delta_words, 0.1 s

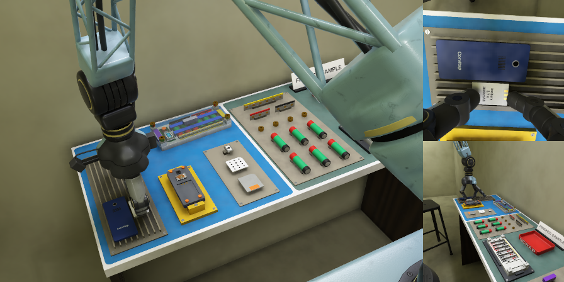R -206 634 618, 0 100 0, -40 0 91, 33, tips 0 -29 176, 30 125 157, 0 27 178, -30 125 157. Base. Camera 670, -4 62 78, 100 7 0

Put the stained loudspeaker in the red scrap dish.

R up 14 ccw 1 close 4t500503500i500501499m500497500r500500500 B500500500
